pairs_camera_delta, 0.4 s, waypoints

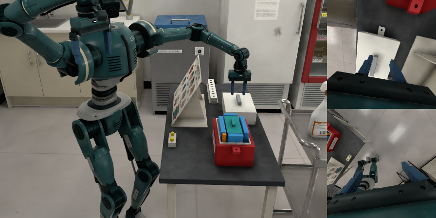R -219 -170 1011, 2 89 46, -63 37 -68, 110. L 395 -87 1706, 2 89 46, -100 -2 9, 48. Base. Camera 880, -2 -89 -46

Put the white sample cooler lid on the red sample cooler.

R: position x=+0 y=+1 z=+0 | L: position x=+24 y=-5 z=+71 rotation rx=+0.1 ry=+0.2 rz=+0.0 | base forward=+0 left=+0 turn_left=+0.0
